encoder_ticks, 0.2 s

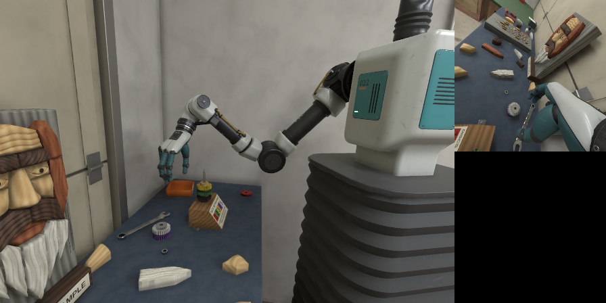R joints 33 12 98 40 -102 -37, 537 -215 1039, 1 -1 -100, 62 78 0, 65, tips 15 7 125, 24 87 126, 6 87 126, -10 40 66, -21 40 59. Torso joints 449. Base. Camera 494 480 1275, -17 -96 -23, -99 16 4
2420,2183,3158,2507,884,1624,65,15,7,125,24,87,126,6,87,126,-10,40,66,-21,40,59,449,0,0,2048

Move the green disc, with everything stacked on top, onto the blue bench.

2364,2304,3261,2659,866,1672,65,15,6,124,24,87,126,6,87,126,-10,40,66,-21,39,59,449,0,0,2048
